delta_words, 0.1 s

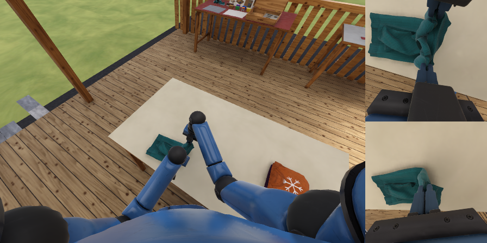R 42 770 406, -12 99 -1, 88 11 -46, 6. L -14 767 293, 3 96 29, 88 11 -46, 4. Base. Head -3 54. Camera 911, 0 81 58, 100 0 0

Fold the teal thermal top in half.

R left 19 up 5 away 9 tipleft 1 open 1 L left 20 up 5 away 9 tipaway 1 tipleft 1 close 2 B500500500
